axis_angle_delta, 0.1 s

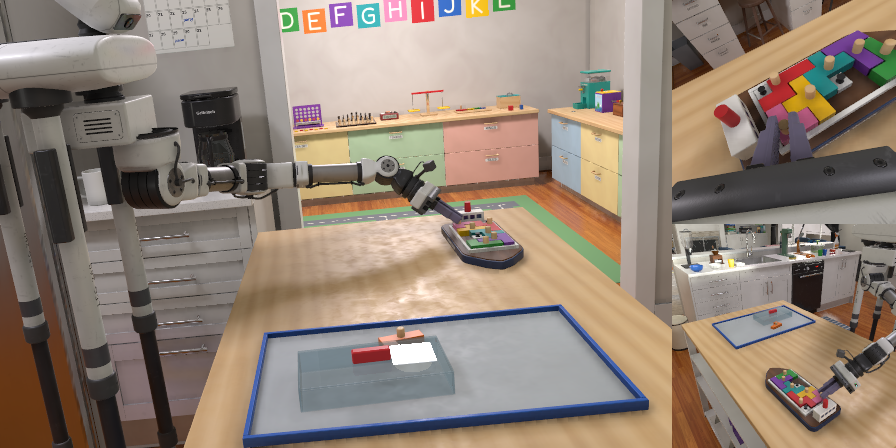R 917 332 56, 77 -26 -58, -32 -95 0, 12. Base. Camera 639 -1359 525, -2 97 -26, 100 0 -9

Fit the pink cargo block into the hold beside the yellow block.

position: 0.0 0.0 -0.1; gripper: 2.7
base: 0.0 0.0 0.0
